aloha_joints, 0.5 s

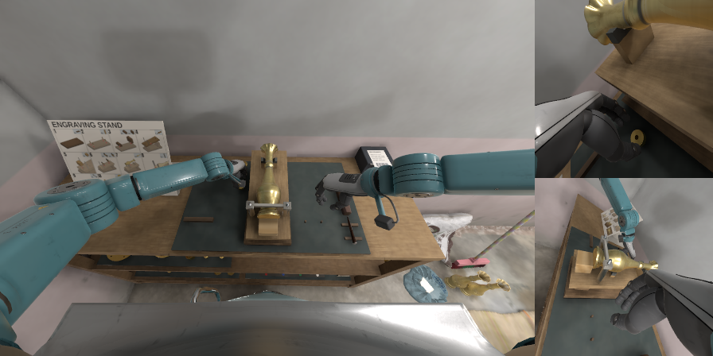R joints 108 61 -129 133 50 -34 42, 365 -173 203, 0 1 -100, 66 75 1, 16, tips 16 31 124, 24 62 125, 7 62 125. L joints 60 27 -84 79 33 -48 53, 550 112 61, 0 0 -100, -96 27 0, 43, tips 15 -18 125, 24 -76 126, 6 -76 126. Torso joints 414. Base. Head 0 52. Camera 112 0 643, 61 0 -79, 0 -100 0
[1.042, 0.479, -1.468, 1.378, 0.572, -0.842, 0.921, 0.45, 0.015, -0.018, 0.125, 0.024, -0.076, 0.126, 0.006, -0.076, 0.126, 1.878, 1.066, -2.260, 2.324, 0.870, -0.585, 0.726, 0.17, 0.016, 0.031, 0.124, 0.024, 0.062, 0.125, 0.007, 0.062, 0.125, 0.414, 0.000, 0.000, 0.000, -0.001, 0.909]

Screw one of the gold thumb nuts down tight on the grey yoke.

[1.002, 0.445, -1.473, 1.301, 0.534, -0.793, 0.920, 0.45, 0.015, -0.018, 0.125, 0.024, -0.076, 0.126, 0.006, -0.076, 0.125, 1.879, 1.063, -2.261, 2.323, 0.872, -0.587, 0.727, 0.17, 0.015, 0.030, 0.124, 0.024, 0.062, 0.125, 0.007, 0.062, 0.125, 0.414, 0.000, 0.000, 0.000, -0.001, 0.909]
